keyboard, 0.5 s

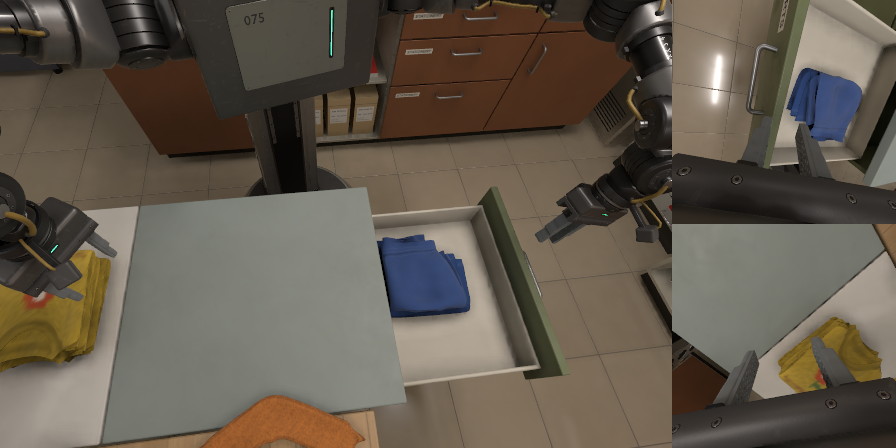R -354 501 174, 0 100 0, -40 0 -92, 64. L 454 627 304, -34 92 -17, -92 -36 -12, 30. Base. Camera 1523, 2 89 46, 100 -3 0

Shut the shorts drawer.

L> d34 f34 w2 k5 q2 j11
